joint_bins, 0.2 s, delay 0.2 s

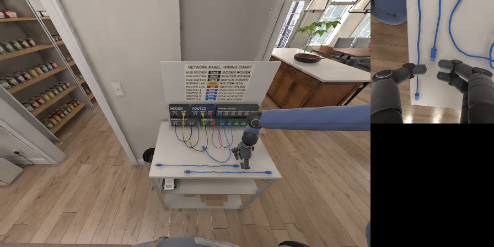R joints 93 57 -119 120 -70 -14 148, 585 -377 64, 0 -8 -100, 100 5 -1, 22, tips 0 -24 159, 15 22 160, -15 21 161. Torso joints 857. Base. Head 0 42. Camera 140 -8 819, 74 0 -67, 0 -100 0

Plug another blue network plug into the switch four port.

124 124 128 126 130 126 130 38 128 128 128 128 128 128 128 128 128 128 128 128 128 128 128
